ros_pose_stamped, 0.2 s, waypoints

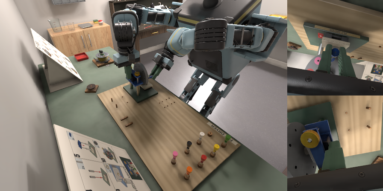R 587 -38 135, 1 0 -100, 100 1 1, 0. L 439 -40 77, 71 1 -71, -2 100 0, 14. Base. Camera 856 522 522, -41 -65 -64, -83 55 -3
right_pose: {position: {x: 0.5872, y: -0.0376, z: 0.1349}, orientation: {x: 0.703, y: 0.711, z: 0.003, w: 0.002}}
right_gripper: {position: 0.0000}
left_pose: {position: {x: 0.4391, y: -0.0398, z: 0.0774}, orientation: {x: -0.008, y: 0.924, z: 0.003, w: 0.383}}
left_gripper: {position: 0.0145}
base: {forward: 0.0000, left: 0.0000, turn_left: 0.000}

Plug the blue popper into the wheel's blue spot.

right_pose: {position: {x: 0.5863, y: -0.0375, z: 0.1350}, orientation: {x: 0.703, y: 0.711, z: 0.002, w: 0.001}}
left_pose: {position: {x: 0.4451, y: -0.0389, z: 0.0774}, orientation: {x: -0.006, y: 0.924, z: 0.002, w: 0.383}}
left_gripper: {position: 0.0000}
base: {forward: 0.0002, left: -0.0001, turn_left: 0.000}
